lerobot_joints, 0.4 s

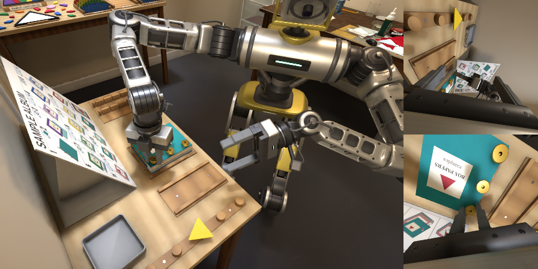R joints 114 62 -120 108 -82 79 38, 418 -304 52, 0 0 -100, -6 100 0, 24. L joints 63 30 -78 127 17 -48 151, 412 -93 139, 56 -78 -29, 25 -17 95, 110. Torso joints 287. Base. Camera 796 -59 582, -69 -19 -70, -30 95 4
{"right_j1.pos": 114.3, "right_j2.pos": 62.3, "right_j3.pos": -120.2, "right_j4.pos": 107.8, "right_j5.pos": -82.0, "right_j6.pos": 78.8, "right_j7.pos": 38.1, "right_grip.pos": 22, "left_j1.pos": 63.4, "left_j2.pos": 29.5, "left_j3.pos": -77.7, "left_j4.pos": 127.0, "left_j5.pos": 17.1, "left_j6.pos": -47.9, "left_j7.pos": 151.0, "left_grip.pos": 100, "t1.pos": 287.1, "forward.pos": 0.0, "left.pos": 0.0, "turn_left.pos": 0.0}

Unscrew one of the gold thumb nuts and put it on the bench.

{"right_j1.pos": 112.6, "right_j2.pos": 62.9, "right_j3.pos": -118.1, "right_j4.pos": 107.9, "right_j5.pos": -82.8, "right_j6.pos": 79.5, "right_j7.pos": -18.1, "right_grip.pos": 0, "left_j1.pos": 63.3, "left_j2.pos": 29.5, "left_j3.pos": -77.7, "left_j4.pos": 127.0, "left_j5.pos": 17.0, "left_j6.pos": -47.8, "left_j7.pos": 151.0, "left_grip.pos": 100, "t1.pos": 287.7, "forward.pos": -0.1, "left.pos": 0.0, "turn_left.pos": 0.0}
